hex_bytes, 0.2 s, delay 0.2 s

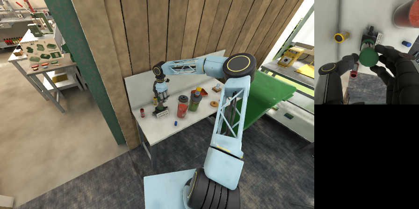R 23 697 757, 0 100 0, 65 0 -76, 53, tips 0 -33 175, 30 29 177, 0 43 178, -30 21 175. Camera 877, 0 72 70, 100 0 0

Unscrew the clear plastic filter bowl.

81581E7F67FC7FFA928F88008008008007D08028007E680B8007E480C
